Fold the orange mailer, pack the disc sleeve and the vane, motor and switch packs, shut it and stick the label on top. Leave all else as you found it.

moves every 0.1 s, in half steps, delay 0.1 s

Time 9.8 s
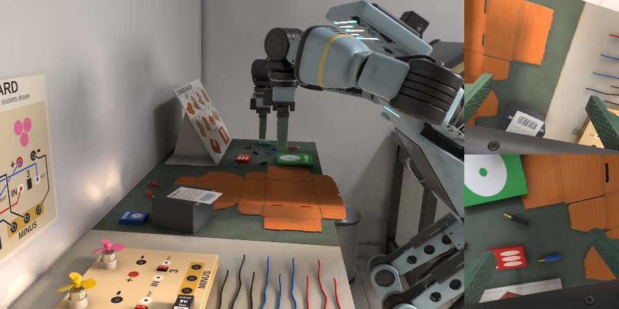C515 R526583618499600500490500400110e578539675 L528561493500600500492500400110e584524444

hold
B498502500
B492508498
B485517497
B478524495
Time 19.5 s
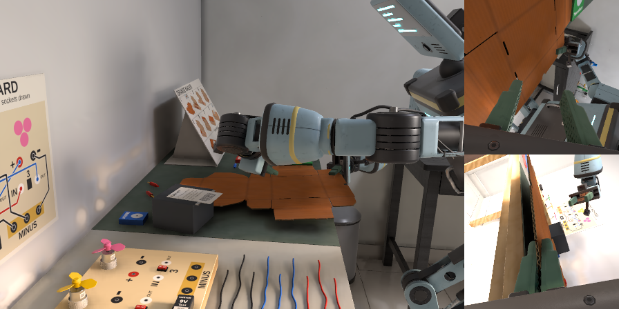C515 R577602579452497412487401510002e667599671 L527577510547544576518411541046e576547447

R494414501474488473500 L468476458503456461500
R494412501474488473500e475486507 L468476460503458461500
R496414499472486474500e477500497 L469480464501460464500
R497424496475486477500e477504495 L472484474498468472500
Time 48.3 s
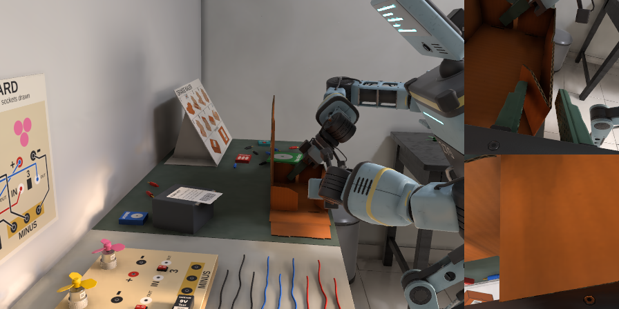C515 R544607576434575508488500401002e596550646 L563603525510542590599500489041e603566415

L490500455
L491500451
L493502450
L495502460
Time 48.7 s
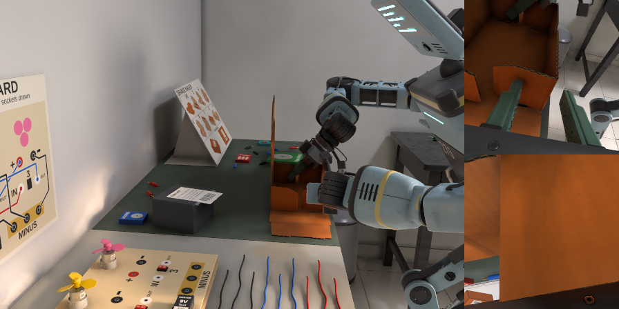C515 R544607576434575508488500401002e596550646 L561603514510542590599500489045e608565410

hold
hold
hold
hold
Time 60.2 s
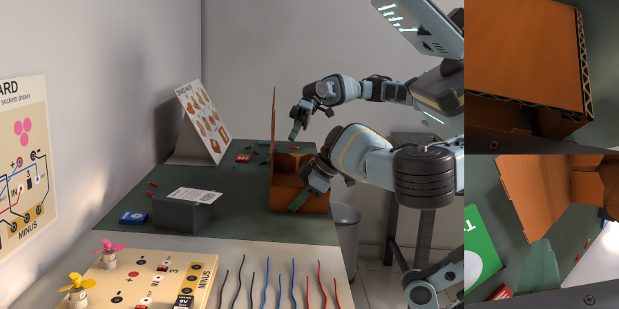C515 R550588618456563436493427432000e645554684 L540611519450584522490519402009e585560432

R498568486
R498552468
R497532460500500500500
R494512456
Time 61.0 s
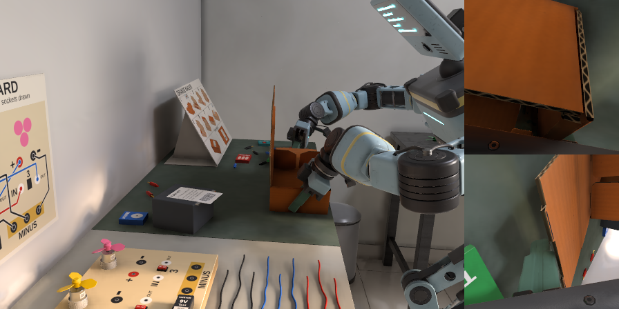C515 R548601606458561433492423436000e638558681 L540611519450584522490519402009e585561433

R499468490 L501502504476500503500
R497454480496502503500 L500502502480500503500
R495448464491504505510 L500502502484500502500
R493456448488504504507 L500500500490500501500
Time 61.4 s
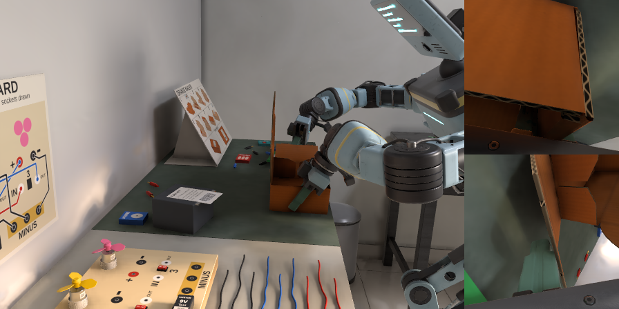C515 R548594602456559432493422438000e636556681 L540611520448585508490503401009e580559440

R492466439490502503515e470488488
R491482435494502503500
R491498433496504503526
R493508434499504504500
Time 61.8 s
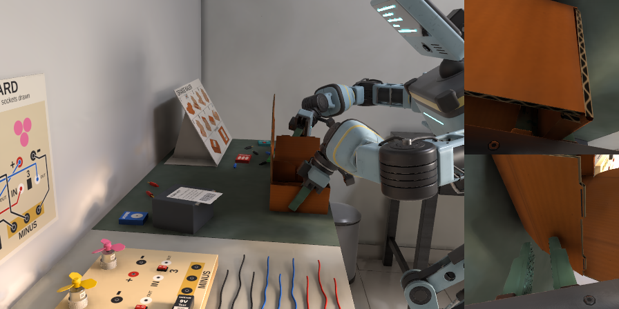C515 R546588589453554430493418443027e629554677 L540611519448585505490500401009e579559441

R493514434503504504521
R494524440518506502500
R493528448533508502511
R495526464541508503500e441478456
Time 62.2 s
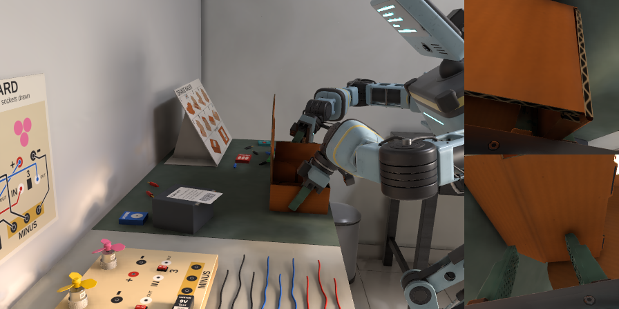C515 R545592576449558436492423436061e618552670 L540611519448585506489500401009e580559441

R498520484547506504497e447470455
R499516496549504503500e451464452
R498514498549504501497
R498514500549506501500
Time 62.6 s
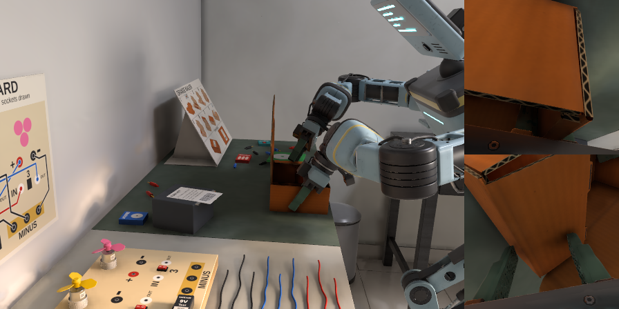C515 R544595572445572457492445417059e610547663 L540611519448585505490500401009e579558441

R500512500549506501496
R500512502549504503500
R500514502549502505497e459468433
R501530508540502501500e466478440
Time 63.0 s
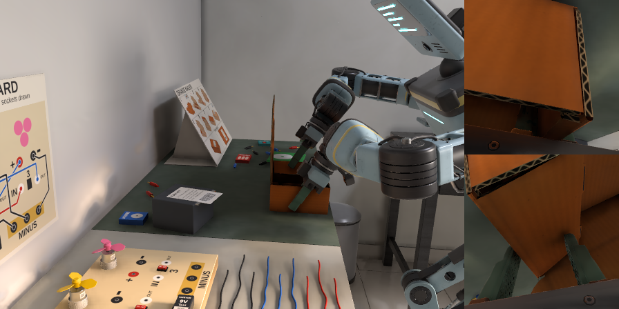C515 R544597571442581487489476403052e600540651 L540611519448585505490500401009e579558441

R502548512530500496489e476502457 Le500496498
R502550514523500489500
R501536508518500485491
R502522512511500488500 L500504498
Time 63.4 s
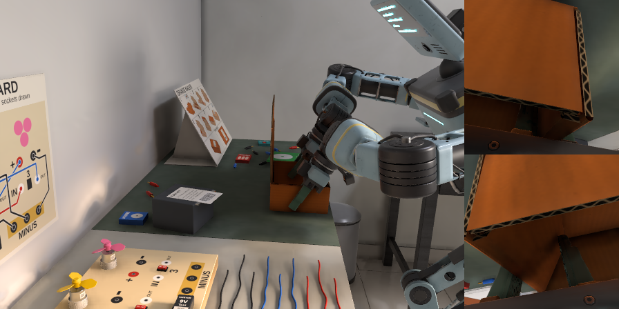C515 R544605574445583509488503401034e594539639 L540611520448585505490500401009e579558441

R503508510497500494482
R502504516492502499500
R502502516494500499490
R502502512500500498490
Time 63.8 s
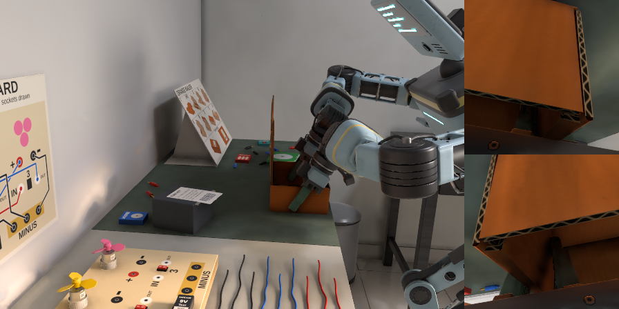C515 R544606575446584506489500401019e595540643 L540611519449586506489500401009e579558441

R501502508502502498491
R501502506502502498491
R501502504502500498493
R500502502504500497494
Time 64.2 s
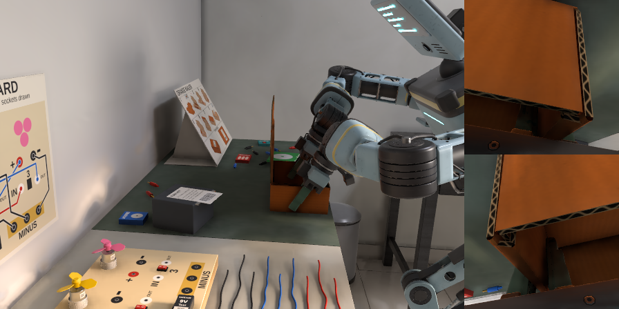C515 R545606576447585505488499401009e596540644 L540611520449586506489500401009e579558441

R500502500502500500495
R500502502500500500495
R500502502
hold
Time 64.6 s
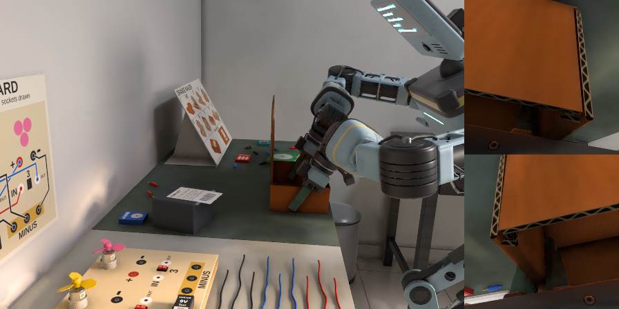C515 R545606576447584506488500401008e596540644 L540611519449586506489500401009e579558441

hold
R500508502500500498508
R500514502
R500522502
R500526502500502500508
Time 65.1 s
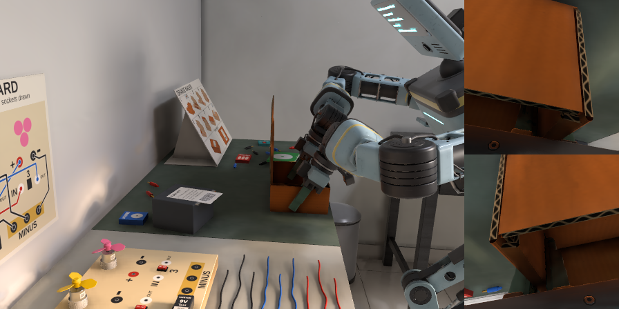C515 R545607576447585506489500401009e596541644 L540611519449586505490500401009e579558441

R500522502
hold
R500510502500500500500
hold
hold
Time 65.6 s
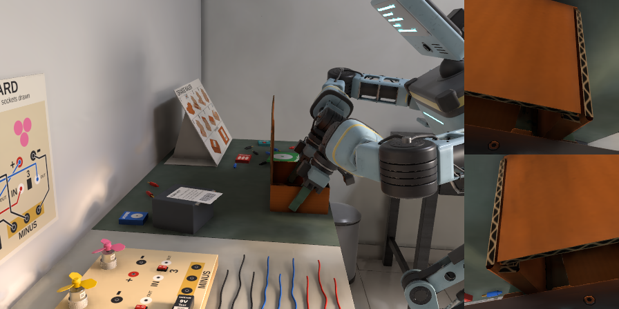C515 R545609576448585506489500401009e596542644 L540611519449586505490500401009e579558441

R500522502e497508496
R500532502e498510498
R500538502
R499544504
R497544505
